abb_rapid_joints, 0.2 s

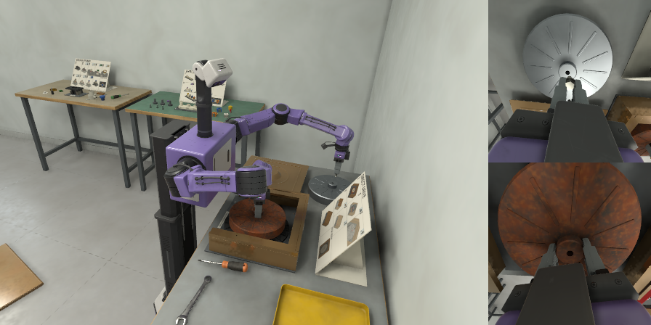R joints 109 14 68 124 -60 -77 108, 295 16 89, -1 0 -100, 32 -95 0, 48. L joints 110 50 56 63 -42 -95 33, 602 442 141, 0 0 -100, -5 -100 0, 16. Torso joints 740. Base. Camera 580 -1083 941, -27 84 -47, 94 33 3
T_ROB_R: MoveAbsJ [109.4,13.7,68.0,123.7,-60.5,-77.4,107.7], vmax, fine, tool0;
T_ROB_R: g_MoveTo 48.3;
T_ROB_L: MoveAbsJ [109.9,50.5,55.8,63.2,-41.8,-95.0,32.7], vmax, fine, tool0;
T_ROB_L: g_MoveTo 15.8;
Set_torso [740.1];
Set_base [0.0,0.0,0.0];

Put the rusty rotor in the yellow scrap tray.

T_ROB_R: MoveAbsJ [112.0,14.5,69.9,124.4,-57.1,-78.7,107.7], vmax, fine, tool0;
T_ROB_R: g_MoveTo 38.0;
T_ROB_L: MoveAbsJ [110.0,50.8,55.8,63.7,-42.1,-94.7,32.8], vmax, fine, tool0;
T_ROB_L: g_MoveTo 0.0;
Set_torso [741.3];
